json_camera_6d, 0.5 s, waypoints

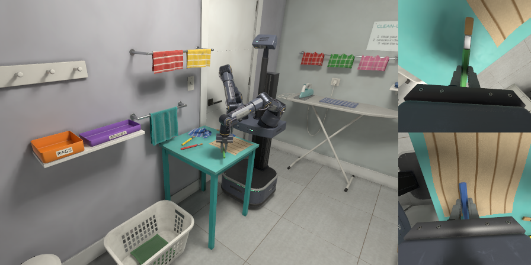R 252 9 1806, -1 91 40, -69 29 -66, 15. L 169 126 1539, -1 92 40, 100 3 -3, 15. Base. Camera 796, 1 -92 -40
{"right": {"position": [0.252, 0.009, 1.806], "rotation": [0.722, 0.284, -0.632, -0.692, 0.287, -0.662], "gripper": 0.015}, "left": {"position": [0.169, 0.126, 1.539], "rotation": [0.040, -0.400, 0.916, 0.999, 0.028, -0.032], "gripper": 0.015}, "base": [0.000, 0.000, 0.000]}

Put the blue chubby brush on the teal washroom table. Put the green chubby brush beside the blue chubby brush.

{"right": {"position": [0.299, 0.050, 1.761], "rotation": [0.734, 0.279, -0.619, -0.679, 0.294, -0.673], "gripper": 0.012}, "left": {"position": [0.182, 0.108, 1.557], "rotation": [-0.099, -0.403, 0.910, 0.995, -0.035, 0.093], "gripper": 0.013}, "base": [0.000, 0.000, 0.000]}
